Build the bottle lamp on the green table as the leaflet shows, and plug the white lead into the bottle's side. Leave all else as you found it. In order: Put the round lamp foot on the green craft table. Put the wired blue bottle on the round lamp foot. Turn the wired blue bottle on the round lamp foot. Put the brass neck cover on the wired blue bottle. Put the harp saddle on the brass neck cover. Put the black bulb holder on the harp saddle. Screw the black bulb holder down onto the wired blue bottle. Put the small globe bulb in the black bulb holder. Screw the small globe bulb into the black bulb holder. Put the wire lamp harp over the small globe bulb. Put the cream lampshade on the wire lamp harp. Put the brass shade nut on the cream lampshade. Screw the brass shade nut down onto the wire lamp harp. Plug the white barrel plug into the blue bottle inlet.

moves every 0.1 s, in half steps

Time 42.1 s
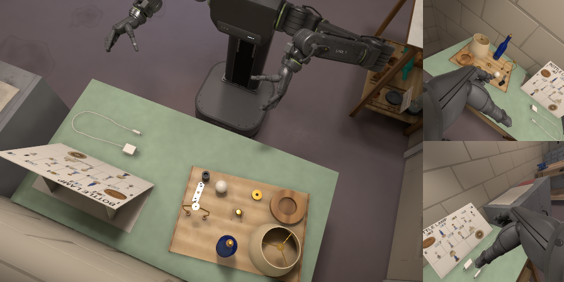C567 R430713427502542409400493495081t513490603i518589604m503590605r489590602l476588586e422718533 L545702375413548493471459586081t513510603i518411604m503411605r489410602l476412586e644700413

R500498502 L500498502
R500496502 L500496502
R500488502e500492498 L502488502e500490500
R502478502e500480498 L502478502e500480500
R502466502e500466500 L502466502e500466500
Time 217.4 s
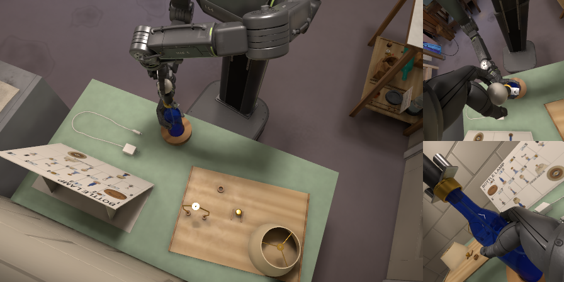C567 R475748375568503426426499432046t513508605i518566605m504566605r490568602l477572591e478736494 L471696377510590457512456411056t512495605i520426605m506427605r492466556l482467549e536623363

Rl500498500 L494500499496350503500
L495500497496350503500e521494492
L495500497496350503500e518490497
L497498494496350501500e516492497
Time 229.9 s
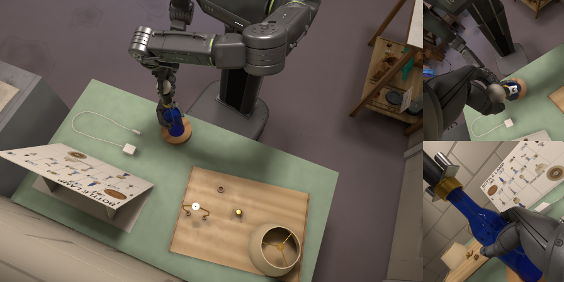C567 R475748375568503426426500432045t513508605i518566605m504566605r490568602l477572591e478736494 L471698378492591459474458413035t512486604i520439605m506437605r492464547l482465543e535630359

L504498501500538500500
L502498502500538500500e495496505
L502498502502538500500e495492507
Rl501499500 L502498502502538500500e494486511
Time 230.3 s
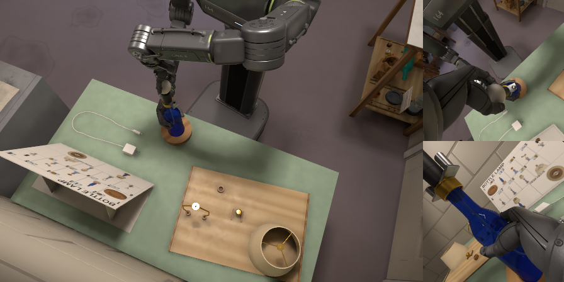C567 R475748375568503426426499432046t513508605i518566605m504566605r490568602l477572592e478736494 L471698378483591462456458421035t512486604i520439605m506438605r492464547l482465543e535628361

L504498501502540500500
L504498501502540500500e494486511
L504498499500540500500e494484513
L504498499500538500500
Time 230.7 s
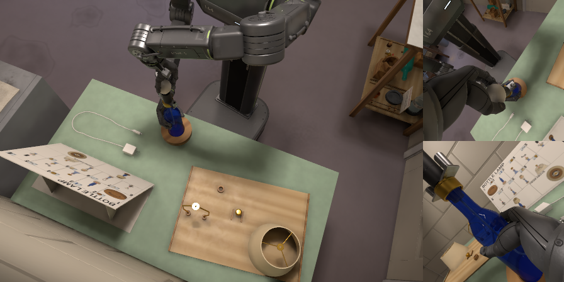C567 R475748375567503426426499433046t513508605i518566605m504566605r490568602l478572591e478736494 L471698378475591468439459432035t513486604i520439605m506438605r492464547l482465543e534626363

L504498499502538500500e495494507
L504498499502538500500e495492507
L502498500502538498500e494486511
Rl499498501 L502498500500538500500
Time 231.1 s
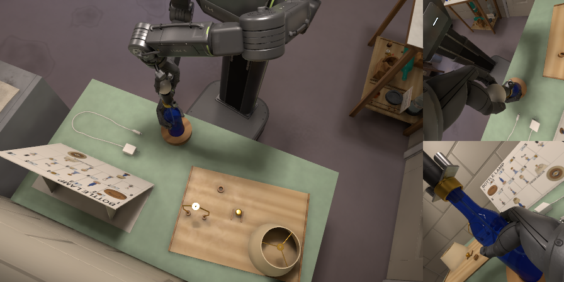C567 R475748375567503426426499433046t513508605i518566605m504566605r490568602l478572591e478736494 L472698377469592475426460447035t514486604i520439605m506438605r492464547l482465543e533624364

L502498502500540500500
L504498501500538500500e498500502
L504498499500532498500
L504498499500522498500
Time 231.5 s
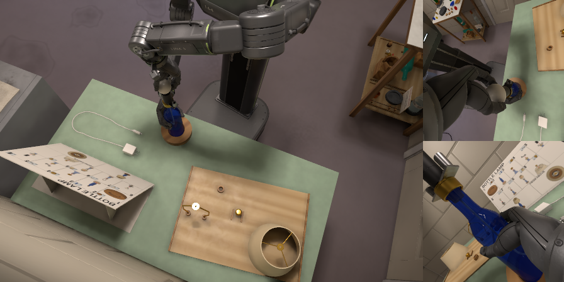C567 R475748375567503426426499433046t513508605i518566605m504566605r490568602l477572592e478736494 L472698378464592482416460463035t515486604i520439605m506438605r492464547l482465543e533624364

L502498502500516500500
Rt497529496l501499500 L502498502502514500500t496479495
R502498502500500500500 L502498502500498500500
hold
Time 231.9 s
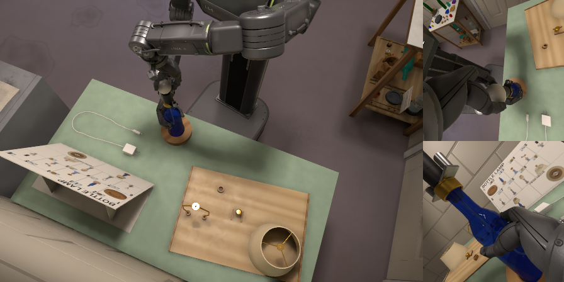C567 R475748375567503426426499433046t513508605i518566605m504566605r490568602l477573592e478736494 L472698378463592485414460469035t515486604i520439605m506438605r492464547l482465543e534624364

hold
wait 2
Lt497484497i500507499m499509498
Lt499495499i500502499m500503499
R500500500 Lt500501500i500499500m500499500
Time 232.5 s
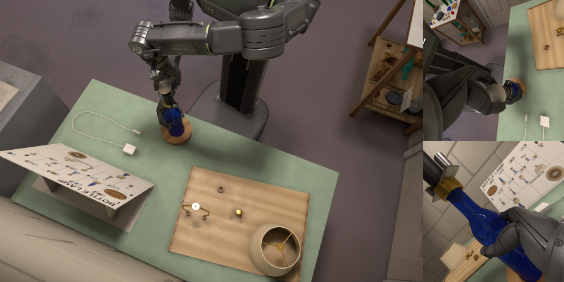C567 R475748375567503426426500433046t513508605i518566605m504566605r490568602l477573592e478736495 L472698377464592483415460466035t514486604i520438605m505437605r492464547l482465543e534624364

Lt500501500i500499500m501499500
Lt500502500i500499500m500498500
Lt499502500i500498500m500498500
Lt499505500i500494500m500495500r500501501l500500501
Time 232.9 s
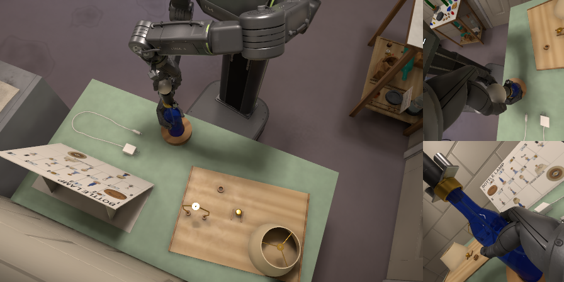C567 R475748375567503426426499433045t512508605i518566605m504566605r490568602l477573592e478736494 L472698377464592483415460466040t515488604i520436605m506435605r492464547l482465543e534624364

Rt499529496l499498501 Lt499509500i499487500m500490500r500502503l500501503
Li500489500r500501505
Lt499505500i500494500r500501504l501501504
Ll501501503
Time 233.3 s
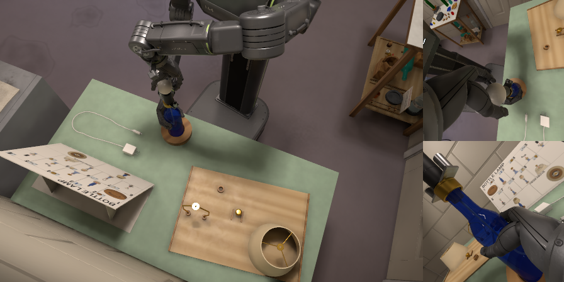C567 R475748375567503426426499433046t512508605i518566605m504566605r490568602l477573592e478736494 L472698377464592483415460466059t513496605i520424605m506425605r492466551l482466546e533624364

Lt499500500i500501500r500500502l501501503
Rl501499500 L502496502r500500502
L509476504e507472515
L515454505t500497500i500503500m500503500r500500502l500500501e516454521
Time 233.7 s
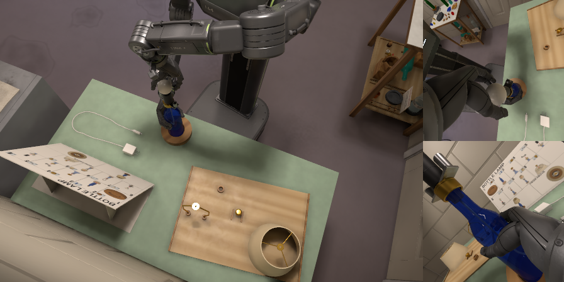C567 R475748375567503426426499433046t512508605i518566605m504566605r490568602l477573592e478736494 L472697378464592484415460466059t513497605i520425605m506425605r492466554l482467549e534623364

L526448497500492500500t500495500i500505500m500505500e527454515
L532456488500482498500i500505500
L527476483502468498500t500495500i500505500m500505500
L519492484503460495500t500496500i500504500m500504500
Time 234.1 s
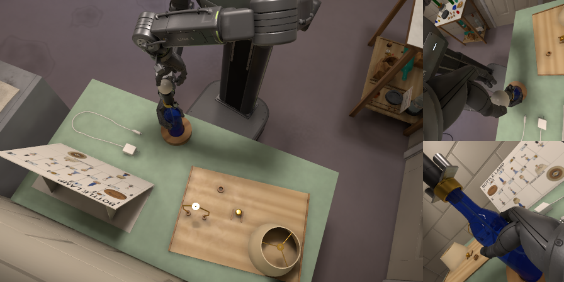C567 R475748375567503426426499433045t512508605i518566605m504566605r490568602l477574592e478736494 L476690376466592481418461459049t513492605i520430605m506430605r492466555l482467550e539617366

Rl500498501 L517506483503454495500t500498500i500501500m500501500e511502494
L516514479503452495500t500491499i500505500m500504499r500500499l500500499e511504492
L520516476501450496500t500499500i500501500m500501500r500500501l500500501e514504489
L522518474504450497500t500492499i500505499m500505499r500500499l500500499e516508487
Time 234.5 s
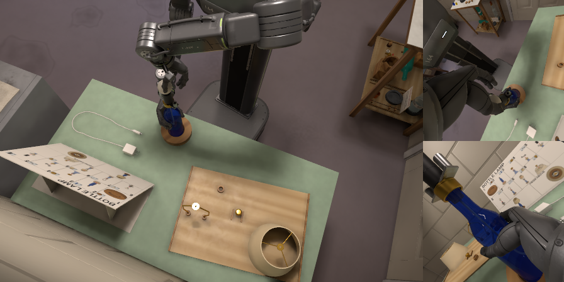C567 R475748375567504426426499433046t512508605i518566605m504566605r490568602l477575592e478736494 L479691373474593474431464438039t513486604i520434605m506434605r492466555l482467550e541617365

L521518472504452497500t500502500i500499500m500499500r500500501l500500501e518508485
L521518472504452497500t500502500e519510484
L521520472504452497500m500498501e519510484
L521520472504450497500
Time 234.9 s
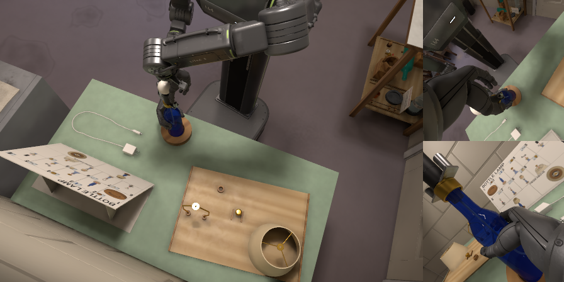C567 R475748375567504426426499433046t512508605i518566605m504566605r490568602l477575592e478736494 L483695367483594470450466420041t513487604i520434605m506433605r492466555l482467550e544618362

L523520471504450497500e528522473
L523518469504450499500e531526470
L523520467504452499500e535530469
Rt500529496l500498501 L523520467504452499500e537534469
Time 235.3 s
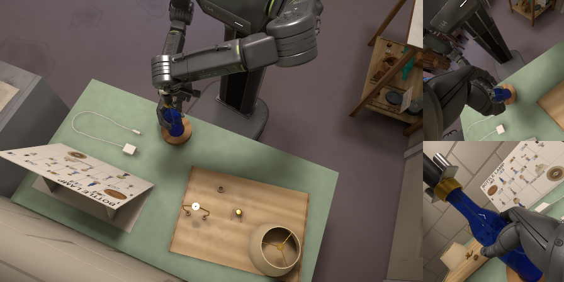C567 R475748375567504426426499433045t512508605i518566605m504566605r490568602l477575592e478736494 L487698362493595469475468409041t513487604i520434605m506433606r492466555l482467550e549622358

L523520467506452499500e539538469
L520520466506450501500e541540468
L520520466504450501500e540536472
L520520464504452501500e540536474
